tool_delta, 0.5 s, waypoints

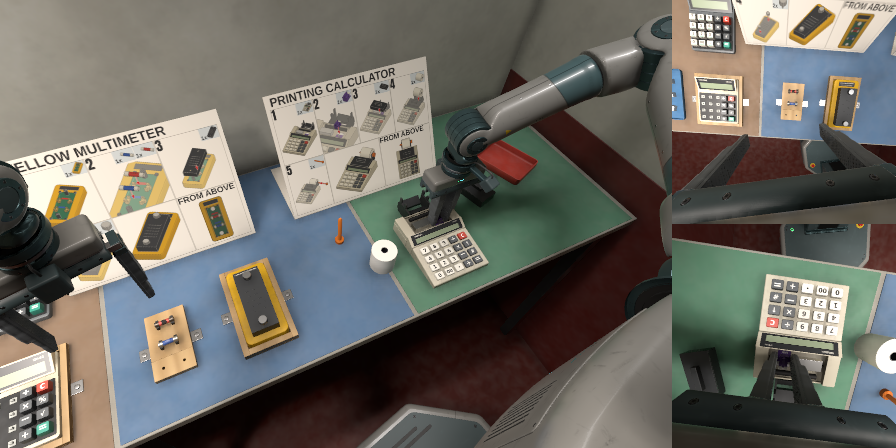R 256 748 585, 0 100 0, -91 0 -41, 24. L -336 537 239, 0 100 0, 80 0 60, 128. Base. Camera 792, 1 80 60, 100 -1 0

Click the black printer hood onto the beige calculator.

R480451454500500490500 L500500500500500500500 B500500500
